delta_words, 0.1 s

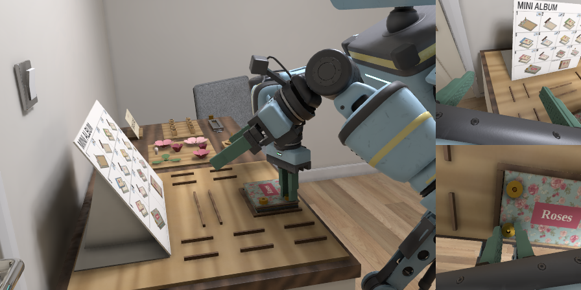R 142 435 983, 0 100 1, -50 0 87, 21. L 3 225 706, -79 58 22, 28 1 96, 110. Base. Camera 482, -2 29 96, 100 7 0

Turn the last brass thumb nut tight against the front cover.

R right 0 cw 28 close 21 L right 0 B500500500
